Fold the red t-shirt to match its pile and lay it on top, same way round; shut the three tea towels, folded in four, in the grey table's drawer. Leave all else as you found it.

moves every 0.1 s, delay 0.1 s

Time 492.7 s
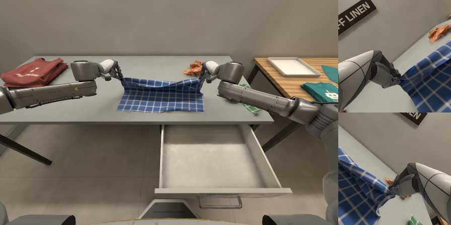C549 R544602409488590541476457587000t518546635i526554636m506553637r488552631e620573304 L423602414511590542476544413000t516462636i526447635m507446637r489449632e361553300 E500549

R500510475498500499500t502516494e507504491 L498510477497500500500t502481494
R500511476498500499500t502516494 L499511478498500501500t502481494
R499512476497500499500t502516494 L500512478498500501500t502481494
R499513477496500499500t502516494 L499513479497499501500t502481494
R500513478496500499500t502516494 L500513480496499501500t502481494
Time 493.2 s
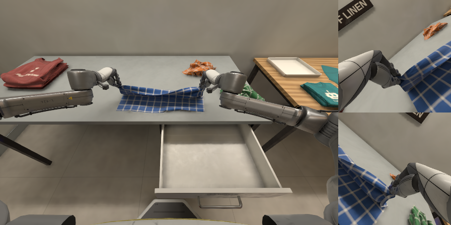C549 R543608396490592538475461589000t518546635i526554636m506553637r488552631e624575299 L423608402510592538475540412000t516462636i526447635m507446637r489449632e357554294 E500549

R500514479496499499500t502516494 L500515480495498501500t502481494
R500516480496499499500t502516495 L500515480495498501500t502481494
R499518481495500499500t502516495 L500517481496498501500t502481494
R499518481495500499500t502516494 L500518482496498501500t502481494
R499518483494500498500t502516494 L501518484494498501500t502481494
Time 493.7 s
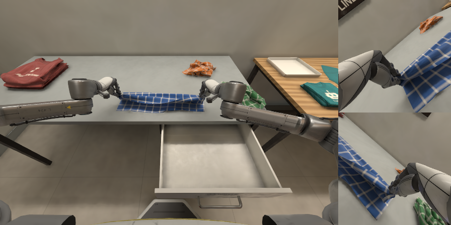C549 R543617386491595531474468591000t518546635i526554636m506553637r488552631e626578295 L422617392508595531478532408000t516462636i526447635m507446637r489449632e354555290 E500549

R499518484493500498500t502515494e499498502 L500519485492497502500t502481494
R499519485492500498500t502516494 L501519485492497502500t502481494
R500520486492500497500t502516494 L500520486492497502500t502481494
R500517489493500498500t502516494 L500517489493498501500t502481494
R500513492495500499500t502516494 L500512492495499501500t502481494e504497507
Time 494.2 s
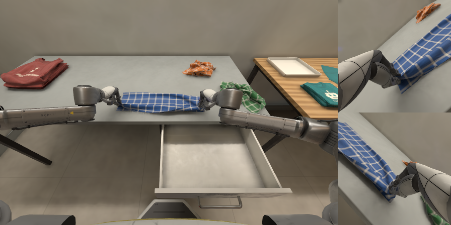C549 R543628377495598517473482595000t518546635i526554636m506553637r488552631e626579294 L422629384504598518482518403000t516462636i526447635m507446637r489449632e355557291 E500549

R500507496497500499500t502516494 L500505495497499501500t502481494e504497507
Rt502516494 L500501498t502481494
R500499499t502515494 Lt502481494
Rt502515494 Lt502481494
Rt502516494 Lt502481494
Rt502516495 Lt502481494
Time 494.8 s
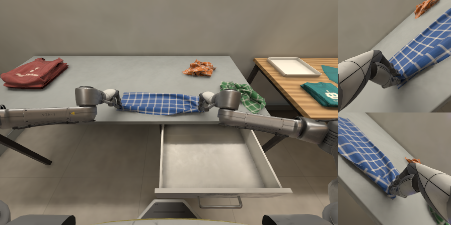C549 R543630376496599515473485595000t518546635i526554636m506553637r488552631e626579295 L422630383503599515483515403000t516462636i526447635m507446637r489449632e355555292 E500549

Rt502516495 Lt502481494
Rt502516495 Lt502481494
R500500500498500500500t502515494 L500499499499500500500t502481494
R500501501497500499500t502515494 L500500500497500501500t502481494
R500501503496500499500t502515494 L500502502495500501500t502481494
R501502504495500498500t502515494 L501503502494500501500t502481494
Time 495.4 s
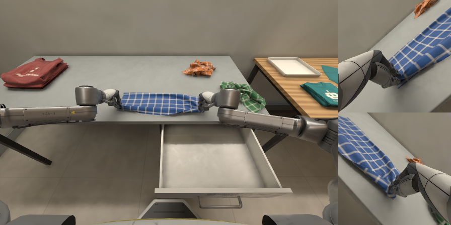C549 R543631376497599511473488596000t518546635i526554636m506553637r488552631e625577297 L422631383502599512483512402000t516462636i526448635m507446637r489449632e356554293 E500549

R501502504495500498500t502516494 L501502501495500501500t502481494
R500500502496500499500t502516495 L500501500496500501500t502481494
R500499500t502516495 Lt502481494
Rt502516494 Lt502481494
Rt502515494 Lt502481494
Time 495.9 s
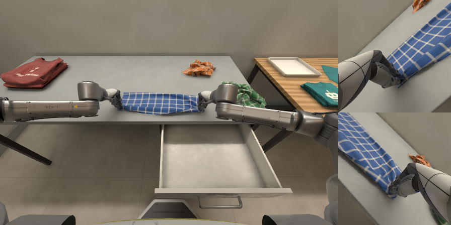C549 R543632378499600505473495596000t518547635i526554636m506553637r488552631e624575299 L422632384501600505482505402000t516462636i526448635m507446637r489449632e358552296 E500549

Rt502515494 Lt502481494
Rt502515494 Lt502481494
Rt501512495i498493497m500497497r500502500 Lt502484495i497506498m499504497r500497500
Rt499498498i500506500m501508499r500510501 L500499497t500496497i500490502m499493499r500491500
Rt497482500i500518501m500517500r500521501 L500499496t498510499i500479502m499483500r500480501
Rt496476500i500517499m500519500r500523500 L499499496t497517499i500478499m499481499r500479500
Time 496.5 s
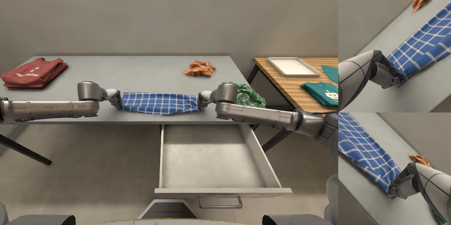C549 R543632378499600505473495596003t517542634i526561636m507561636r488563632e624575299 L422632383501600505482505402007t517462634i526438637m507438636r489439632e358552295 E500549

Rt497479500i499517499m500516499r500515499 L500499496i499483498m500485499r500487499
Rm500510499r500508499 L500499495i499492499m500490499r500490499
Rt500497500 L500499495m500495500
L499499496
L500499496
